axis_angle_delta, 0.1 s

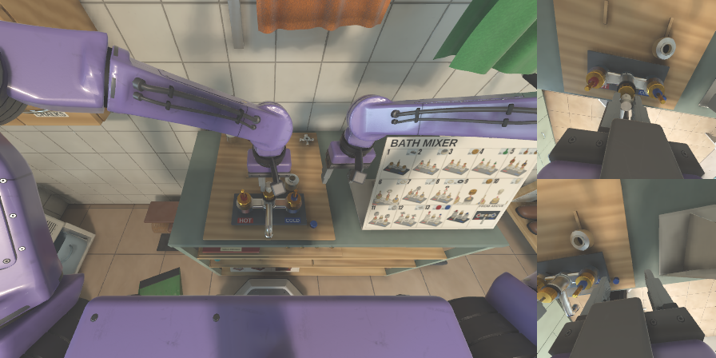R 425 -192 163, 0 0 -100, 3 -100 0, 62. L 395 -2 169, 0 0 -100, 1 -100 0, 23. Base. Head 0 57. Camera 120 0 629, 54 0 -84, 0 -100 0

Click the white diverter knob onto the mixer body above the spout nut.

right position: 0.0 0.0 0.0
left position: 0.0 0.0 -0.3; gripper: 1.0
base: 0.0 0.0 0.0
